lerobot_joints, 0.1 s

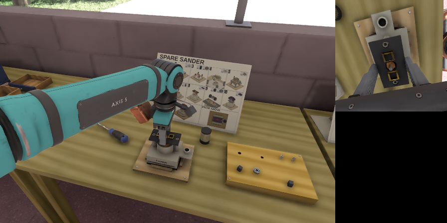R joints 12 -6 106 0 80 -112, 581 -115 966, 0 -1 -100, -99 -17 0, 55. Camera 138 -316 1434, 73 32 -60, 41 -91 1
{"j1.pos": 12.3, "j2.pos": -6.1, "j3.pos": 105.5, "j4.pos": -0.3, "j5.pos": 80.4, "j6.pos": -112.0, "grip.pos": 50}

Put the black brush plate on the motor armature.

{"j1.pos": 12.3, "j2.pos": -6.1, "j3.pos": 105.8, "j4.pos": -0.3, "j5.pos": 80.1, "j6.pos": -112.0, "grip.pos": 41}
